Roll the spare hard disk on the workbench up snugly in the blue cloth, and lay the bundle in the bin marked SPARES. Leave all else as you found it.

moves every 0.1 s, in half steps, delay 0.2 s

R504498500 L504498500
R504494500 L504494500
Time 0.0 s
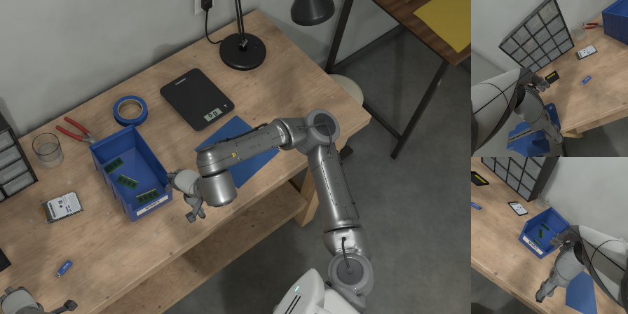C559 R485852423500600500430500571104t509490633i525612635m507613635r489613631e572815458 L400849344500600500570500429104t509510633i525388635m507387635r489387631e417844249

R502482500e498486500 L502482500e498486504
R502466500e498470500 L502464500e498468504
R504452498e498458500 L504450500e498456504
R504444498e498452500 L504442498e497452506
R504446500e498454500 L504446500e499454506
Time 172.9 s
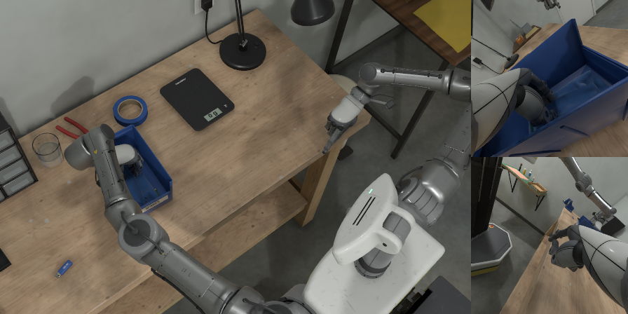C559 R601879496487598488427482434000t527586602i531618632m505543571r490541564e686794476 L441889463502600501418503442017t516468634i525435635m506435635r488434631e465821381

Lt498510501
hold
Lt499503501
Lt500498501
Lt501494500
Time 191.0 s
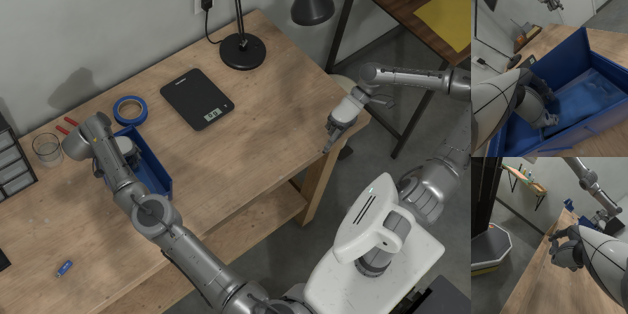C559 R601879496487598488427483434000t527586602i531618632m505543571r490541564e686793476 L439882466501600500419501442031t514478635i525431636m506430635r489430631e472814390

hold
Lt501497500i499495500m500495500r500494500
hold
Li499495500m500494500r500494500
Li500494500m500494500r500493500
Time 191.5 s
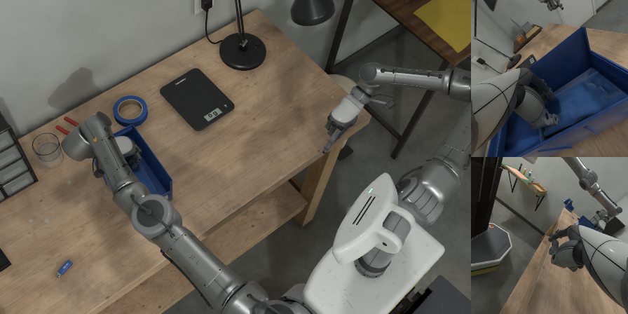C559 R601879496487598488427482434000t527586602i531618632m505543571r490541564e686793476 L439882466501600500419501442033t514476635i524427636m506426635r489425631e472814390

Li501494500m500494500r500493500
Li501494500m500493500r500493500
Li501493500m500494500r500495500
hold
hold
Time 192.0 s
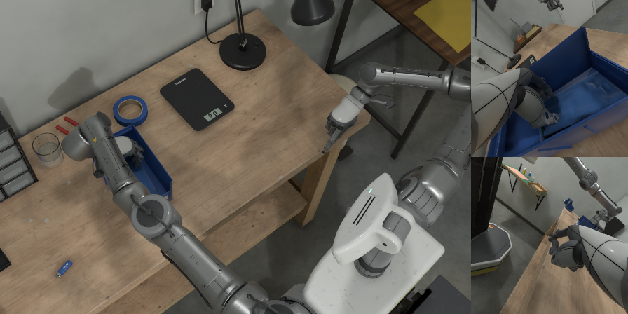C559 R601879496487598488427482434000t527586602i531618632m505543571r490541564e686793476 L439882466501600500419501442042t514475635i525418636m506416635r489415631e472814390

hold
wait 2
L507504491502500500500e482514482
L511514487e464524462
L512520481502502498500
L512518483
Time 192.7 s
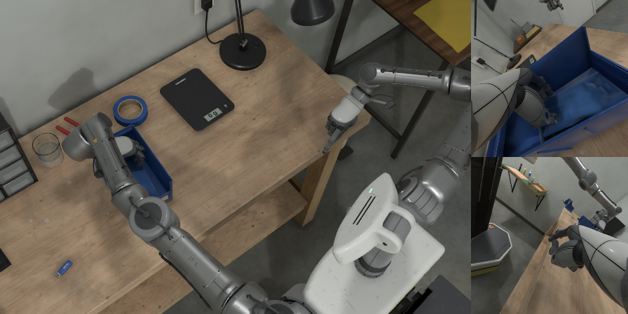C559 R601879496487598488427482434000t527586602i531618632m505543571r490541564e686793476 L440884466501600500418501442044t514475635i525415636m506414635r489414631e468817386

L509514489502500498500
L505512493
L503510494
L503508494
L501504492
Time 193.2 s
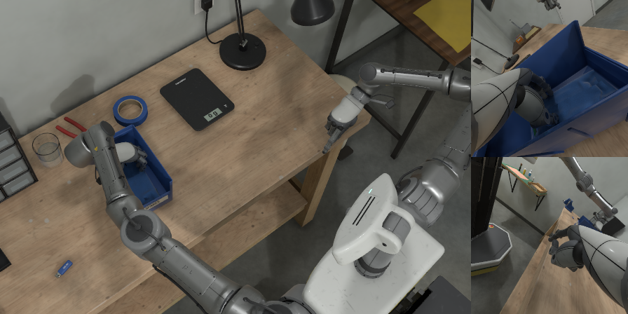C559 R601879496487598488427482434000t527586602i531618632m505543571r490541564e686793476 L441888464502600501418503443044t514475635i525415636m506414635r489414631e466820383

hold
L503502494
hold
hold
hold
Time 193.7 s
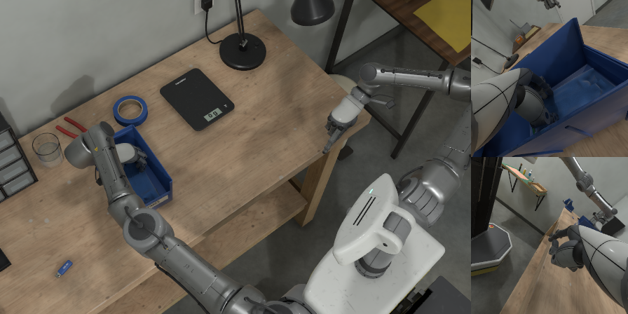C559 R601879496487598488427482434000t527586602i531618632m505543571r490541564e686794476 L441888464502600501418502443043t514474634i525414636m506414635r489414631e467820384

L505502493498500502500
L505502493497500506500
L505502493497500506500
L503502494497500506500
L503502494496500504500
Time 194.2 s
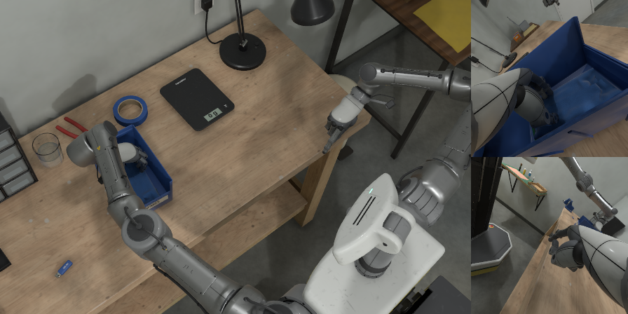C559 R601879496487598488427482434000t527586602i531618632m505543571r490541564e686794476 L441889464499600499418498443044t514474634i525414636m506415635r489414631e466820382

Lm501499500
hold
Lm501498500
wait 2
Lt502489500i500507500m500499500r500507500
Lm499506500
